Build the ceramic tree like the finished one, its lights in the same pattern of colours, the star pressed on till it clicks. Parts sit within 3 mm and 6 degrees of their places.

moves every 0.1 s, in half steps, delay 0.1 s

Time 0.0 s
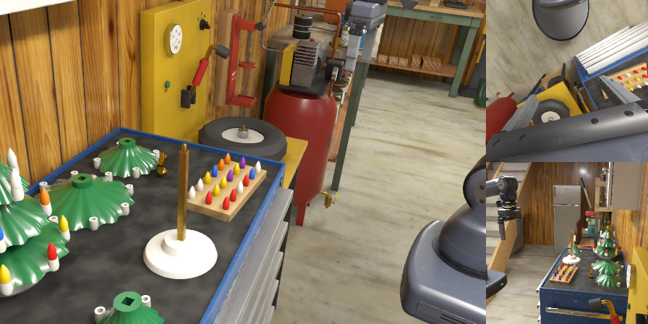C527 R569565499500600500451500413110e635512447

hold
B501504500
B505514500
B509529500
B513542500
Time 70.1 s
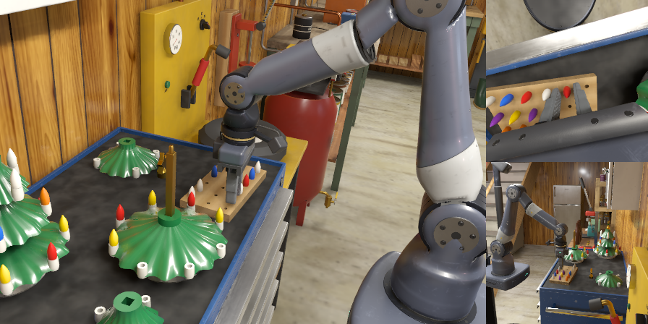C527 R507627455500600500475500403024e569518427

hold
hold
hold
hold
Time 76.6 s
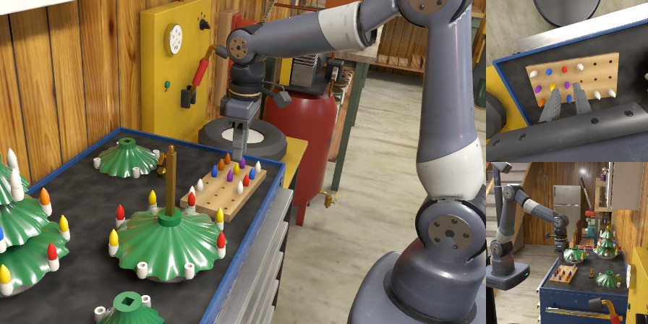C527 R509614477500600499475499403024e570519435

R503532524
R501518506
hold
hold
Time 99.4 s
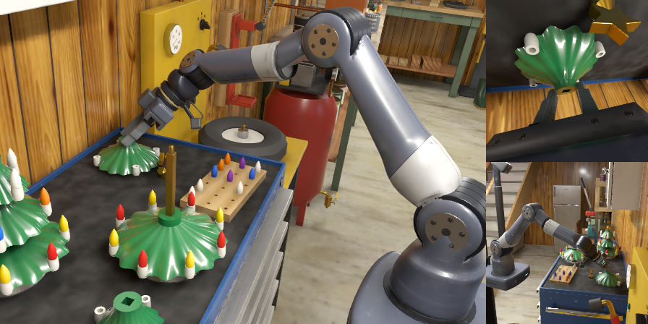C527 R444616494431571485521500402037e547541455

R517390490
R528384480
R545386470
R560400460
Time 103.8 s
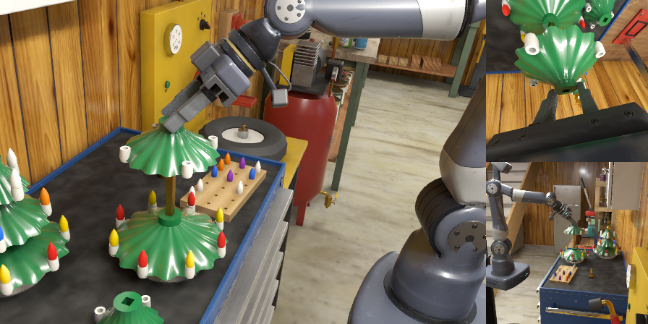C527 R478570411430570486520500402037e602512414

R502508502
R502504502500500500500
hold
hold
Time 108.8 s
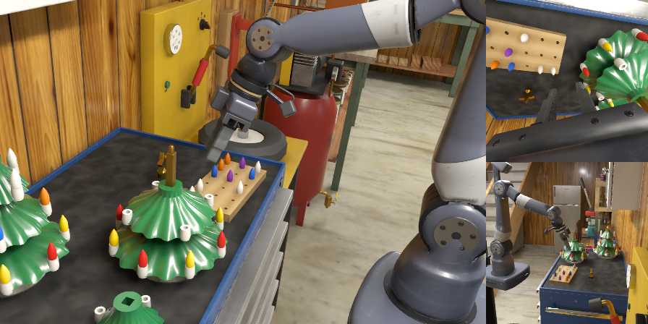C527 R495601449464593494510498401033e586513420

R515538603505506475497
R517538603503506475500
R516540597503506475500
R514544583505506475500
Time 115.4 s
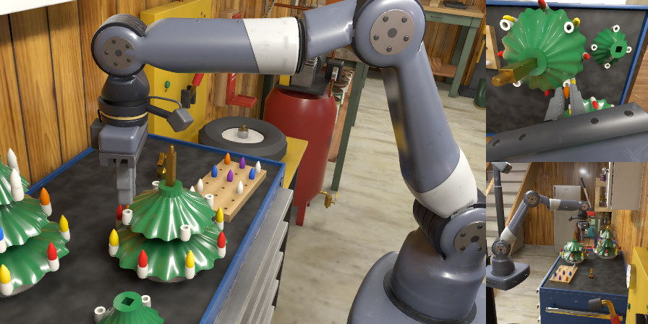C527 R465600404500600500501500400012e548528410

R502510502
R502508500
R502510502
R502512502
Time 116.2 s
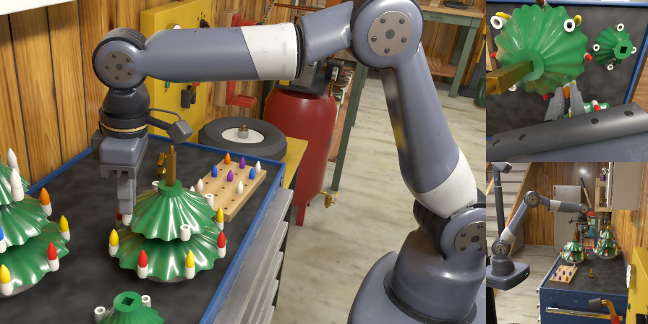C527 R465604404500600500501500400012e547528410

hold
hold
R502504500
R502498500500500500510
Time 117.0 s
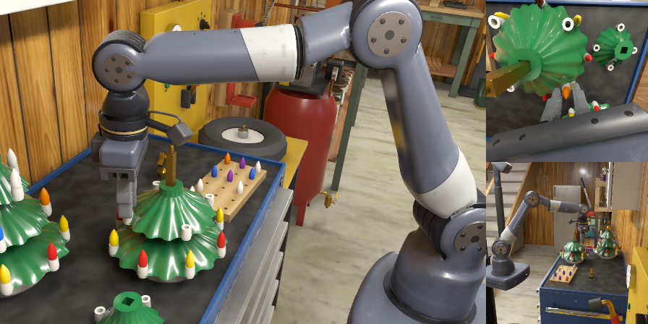C527 R465604404500600500502500400021e547528410

hold
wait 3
R502498504
hold
hold
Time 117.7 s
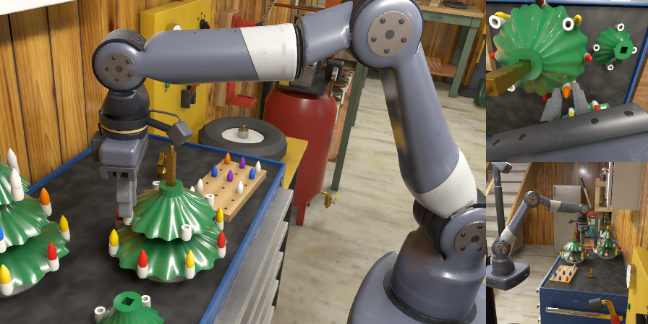C527 R465604404500600500502500400021e547528410

hold
R504486501
R504470503
R506448513
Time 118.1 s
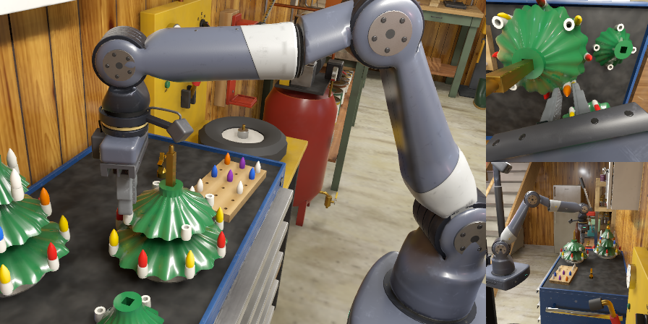C527 R465602404500600500502500400021e548528410

R510436529
R516446563
R522470594
R526494614
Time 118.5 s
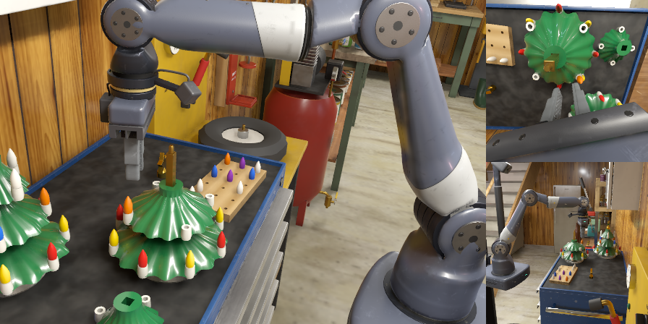C527 R468591417500600500501500400021e552525415

R528512615
R532524613
R534526615
R540526612
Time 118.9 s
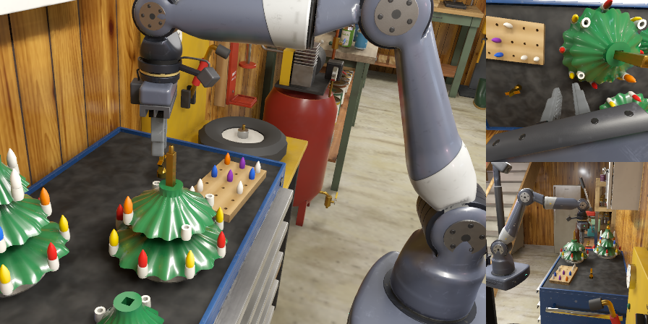C527 R474595441500600500502500400021e556523423

R544528609500500500503
R549530605
R555530602
R561532601
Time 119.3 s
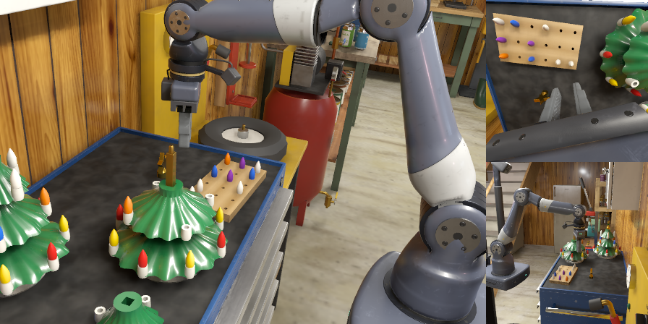C527 R484602464500600499502499400024e559523431

R560532597
R562538597
R562542593
R554548580
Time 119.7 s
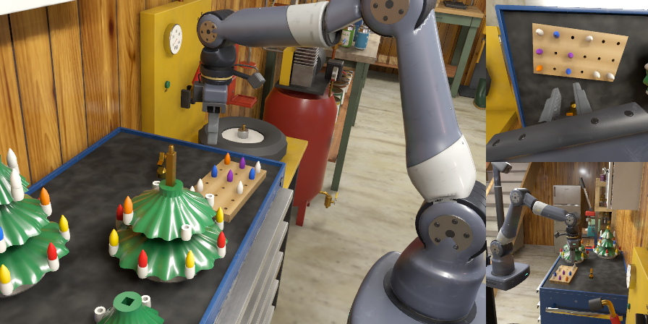C527 R496609482500600499502499400024e562523437

R544548565
R529542539
R512530517
R504516503
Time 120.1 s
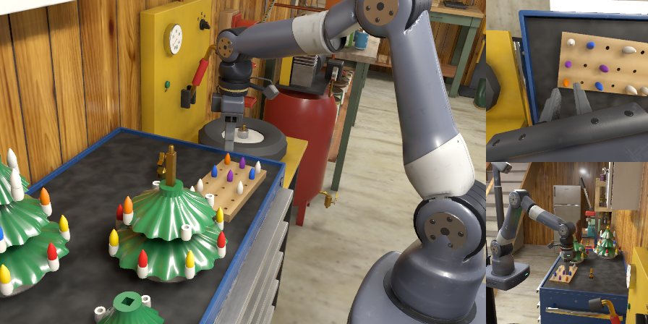C527 R504619494500600499502499400024e562525445

hold
hold
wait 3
R500498498
hold
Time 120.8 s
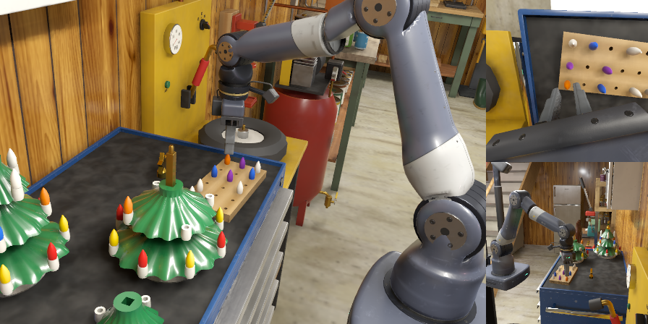C527 R504620494500600500502500400024e562526445

hold
hold
R502514500
R502528500
R502536500
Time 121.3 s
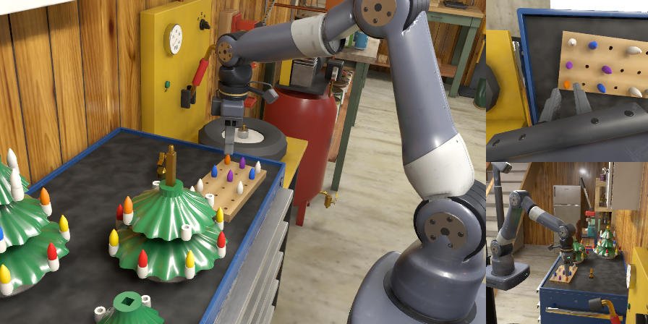C527 R504622494500600500502500400024e561526446

R500532500
R502518500
hold
hold
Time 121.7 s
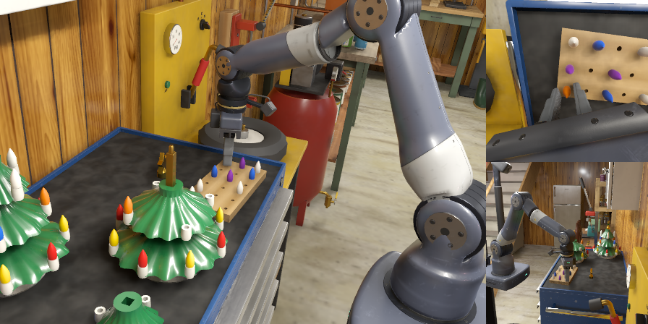C527 R503627494500600500502500400024e560528447

R502498500500502500483
hold
hold
hold
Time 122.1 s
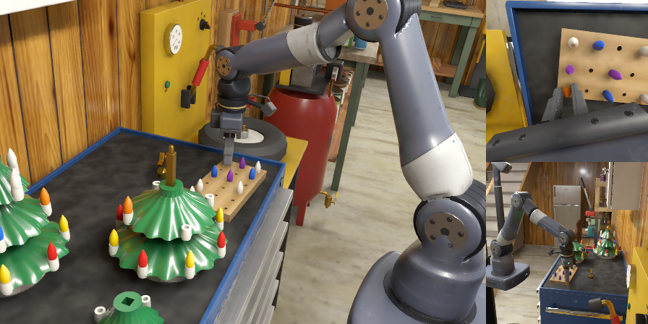C527 R504627494500600500501500400014e560528447

hold
hold
R502488500
R501472496
R500452482
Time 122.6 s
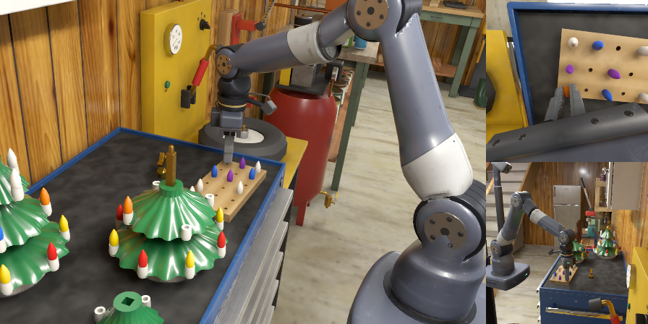C527 R504625494500600500501500400012e561527446

R497436462
R494428438
R492428416
R492438402
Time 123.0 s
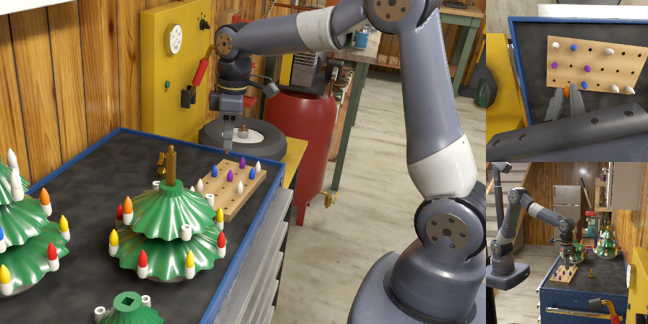C527 R502612484500600500501500400012e565523440

R491448394
R490460390
R490468388
R492474384
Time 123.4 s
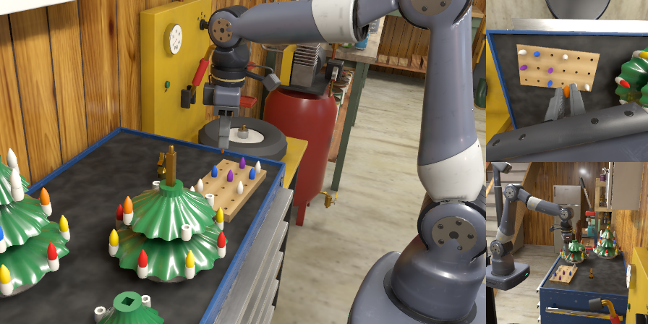C527 R499601458500600500501500400012e573516426

R492480386
R492484386
R490484388500498500500
R492488400
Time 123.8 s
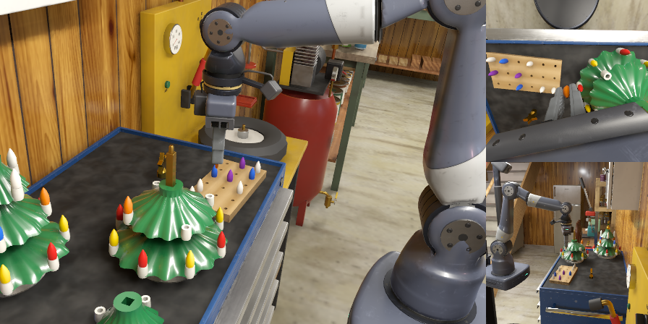C527 R498598436500600500501500400012e576515420

R493494414
R497502442
R498506466
R501504488
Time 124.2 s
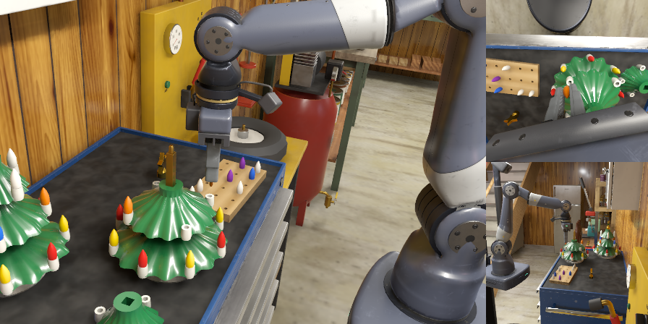C527 R496597420500600501501501400012e577515415

hold
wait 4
R500500502
hold
hold
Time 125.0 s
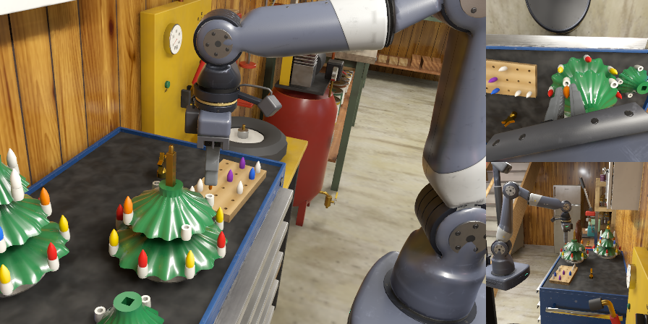C527 R496598419500600500501500400012e576515415

hold
R502502502
R502506502
R502510502
R502510502
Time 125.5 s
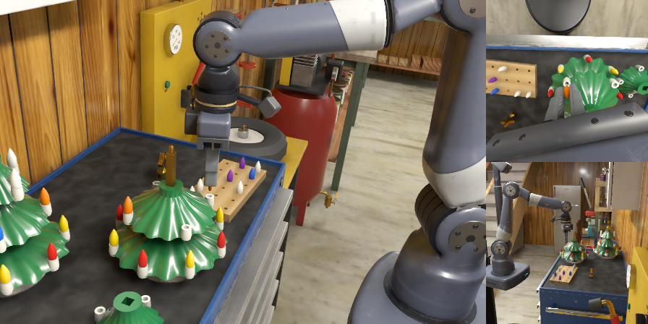C527 R496598419500600500501500400012e576515415

R502510502
R502510502
R502510502
R502510502
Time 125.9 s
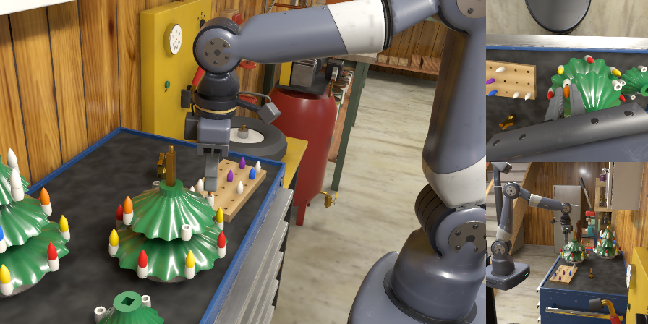C527 R496601420500600500501500400012e575515415

R502512500500500502500
R502512500
R502512502
R502514502
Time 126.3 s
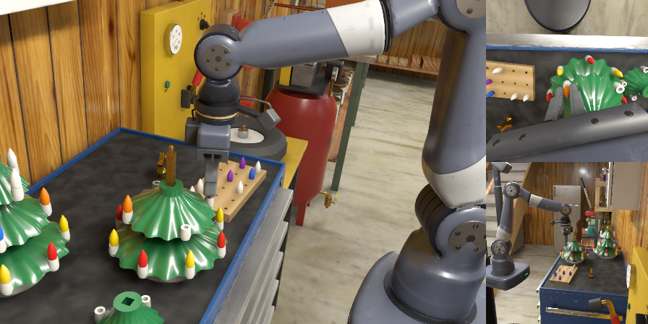C527 R496603419499600500501500400012e575515415

R502516502
R502516502
hold
hold
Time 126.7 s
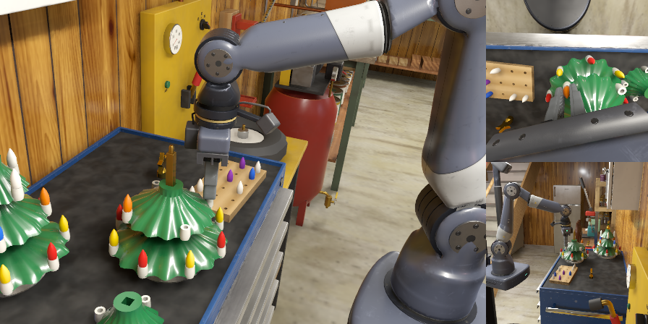C527 R496604419498600500501500400012e575515415

R504506501
R504500501500500498510
R504498501500500498509
hold
hold
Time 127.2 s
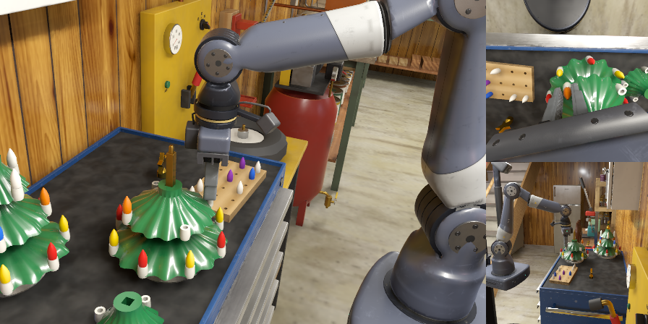C527 R496604420499600500501500400022e575515415

hold
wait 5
R500486502
R502472504500502500500
R503454510500508500500
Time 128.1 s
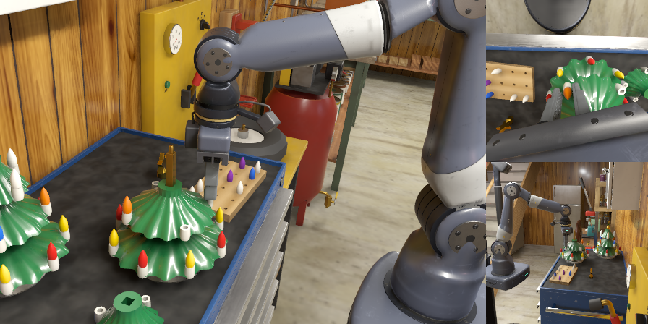C527 R496603420499600500501500400021e575515415

R505444522500514500500
R506458550500520500500
R507482576500524500500
R509508592500526500500
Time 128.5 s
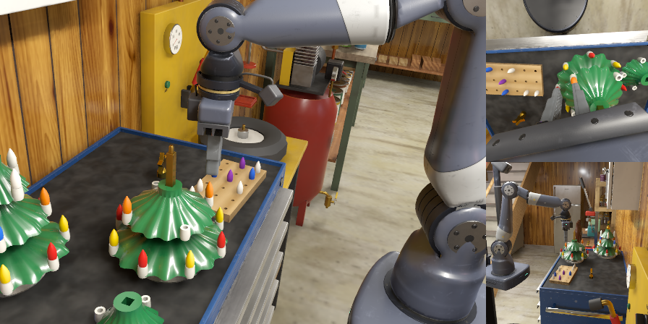C527 R497594425499600500492500400021e578514416

R510524598500526500503
R508536598500524500500
R506540598500524500500
R504542598500522500500
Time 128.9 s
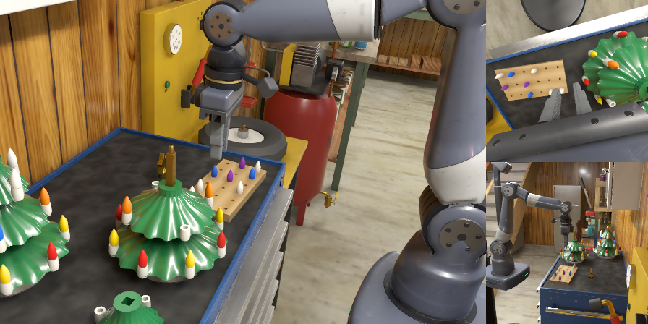C527 R498599448500600500471500404024e574516423

R500542595502522500500
R495548593502522500500
R492552586502522500500
R493552575500522500500
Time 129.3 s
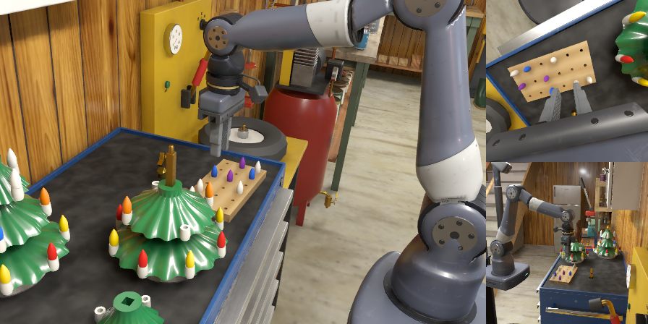C527 R498609468500600500455500410024e566520432

R497548555500518500500
R498538532502514500500
R499524512502508500500
R500512504500504502500
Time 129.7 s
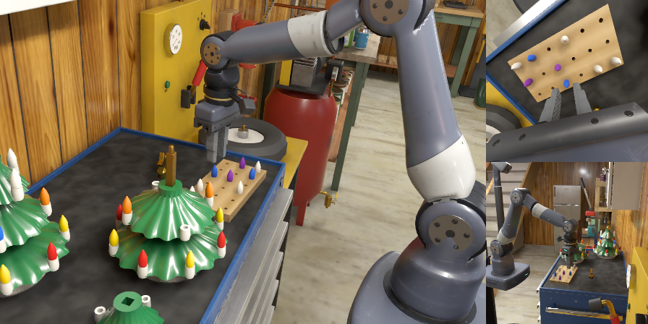C527 R497618478501600500445500416024e561523437

hold
hold
hold
hold
hold
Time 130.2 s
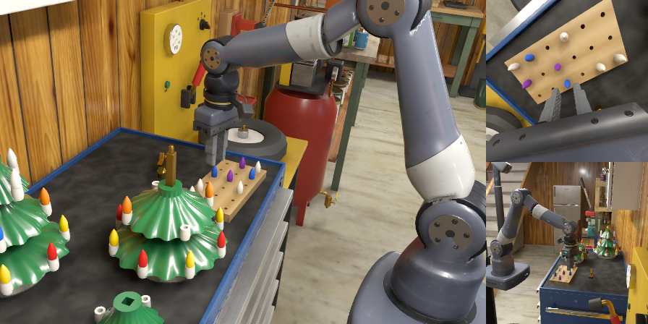C527 R497619478500600500444500417024e561524438

R502498498
hold
R502498498
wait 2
R502514500
R502530500
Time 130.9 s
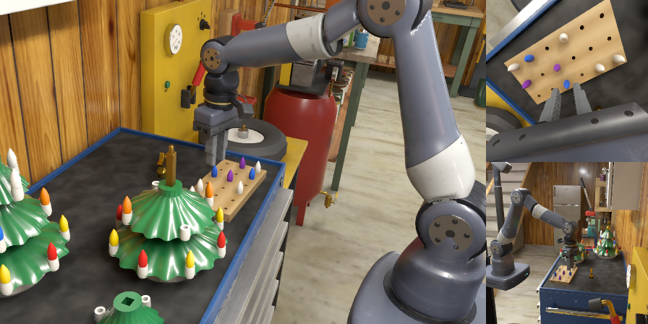C527 R497619478500600500444500417024e561524438

R502536502
R502534502
R502520500
hold
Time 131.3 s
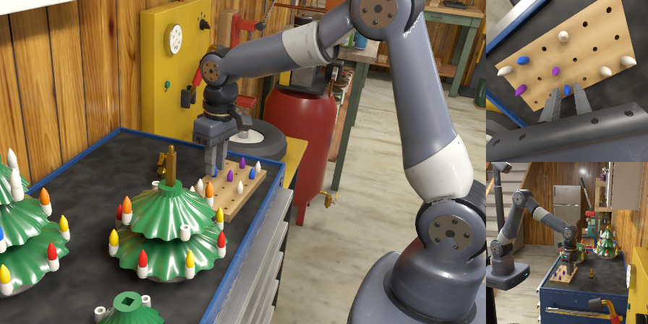C527 R497627478500600500444500417024e558526439

hold
R502498500500500500483
hold
hold
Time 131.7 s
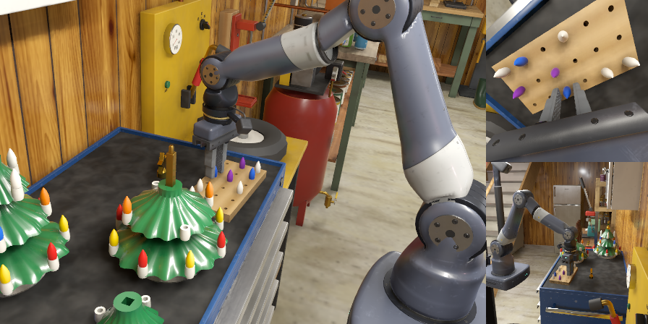C527 R497627478500600500444500417014e558526439

hold
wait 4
R502488500
R502472498
R506456483
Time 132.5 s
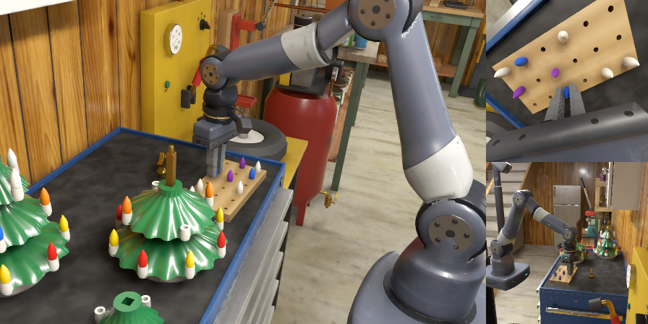C527 R497626478500600500444500417012e559525439

R511444462
R518436435
R522436415
R524436402
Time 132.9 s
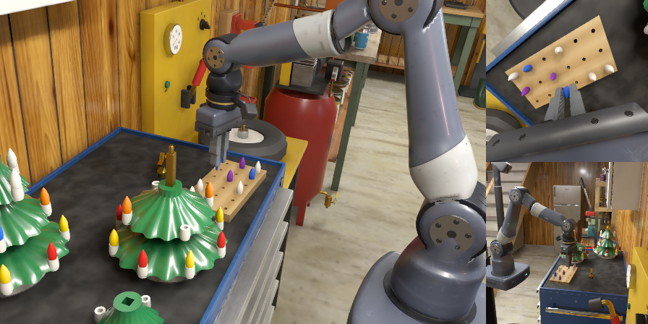C527 R498615470500600500444500417012e565520433

R526438400
R523442396500500498500
R517446395
R509452392
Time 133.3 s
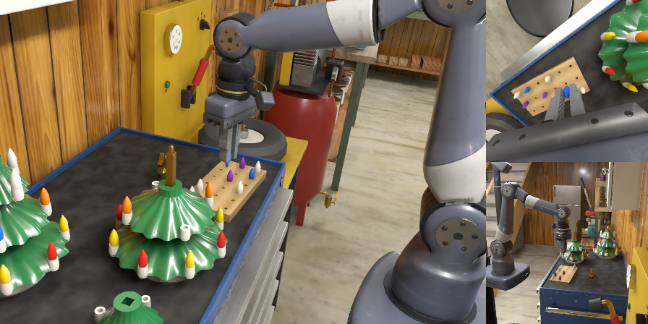C527 R504601446500600501444501417012e580514420

R500456389
R488466387
R474478386
R458492388
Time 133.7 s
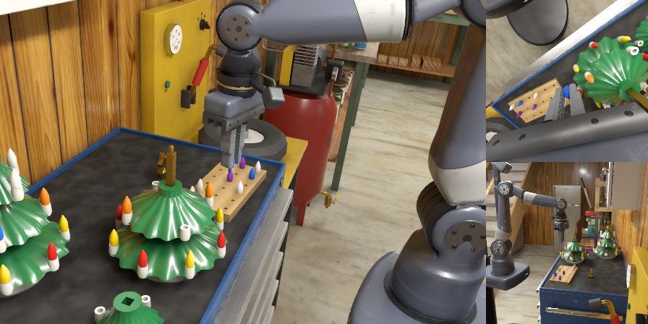C527 R503593425500600501444501417012e584513416

R445502396
R447514410
R455524427
R470526451
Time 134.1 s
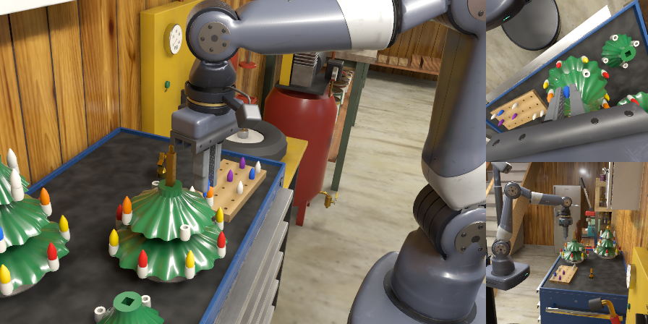C527 R493593403501600501444501417012e574515411

R487522477
R497512494
R500504500
hold
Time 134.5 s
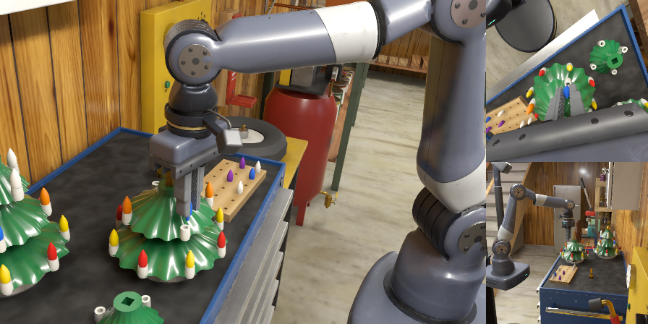C527 R489598396500600500444501417012e569517409

hold
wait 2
R502500504
hold
R502498504
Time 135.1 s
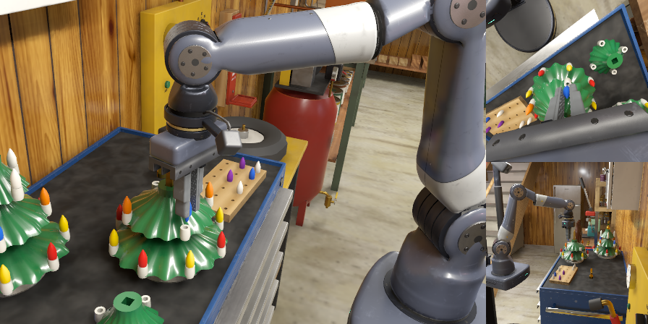C527 R489598396501600500444501417012e569517409

hold
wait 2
R500502502
R500506500
R500510500
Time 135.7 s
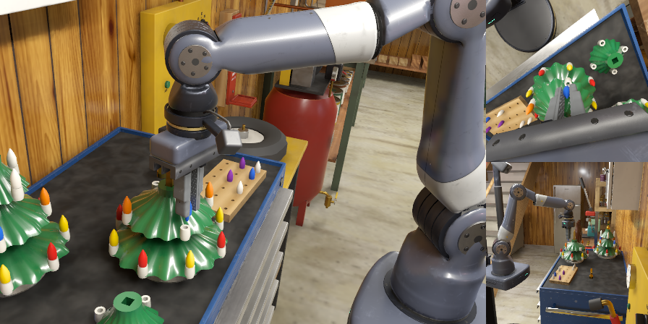C527 R488598396500600500444501417012e568517409

R500510500
R500510500
R502510502
R502510502
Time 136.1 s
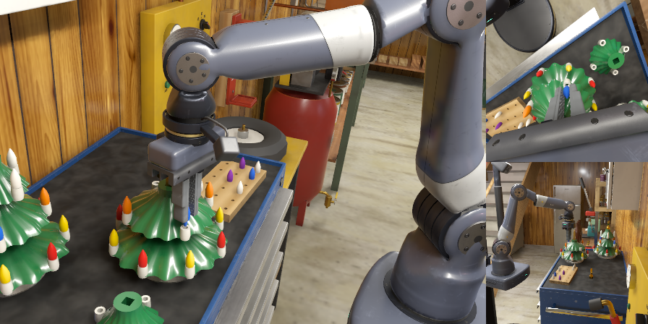C527 R488601396500600500444501417012e567518409

R502510502
R502512502
R502514502
R502516502
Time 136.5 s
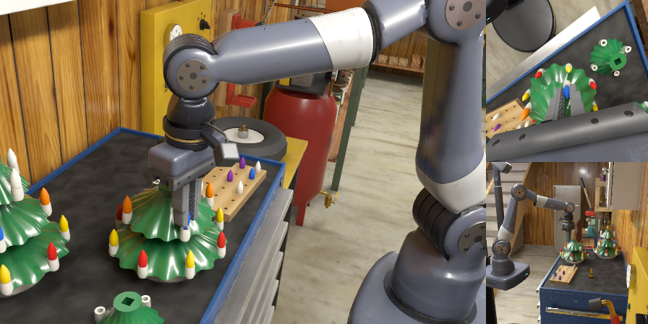C527 R488602396500600500444500417012e567518409

R500518502
R502520502
R502520502
hold
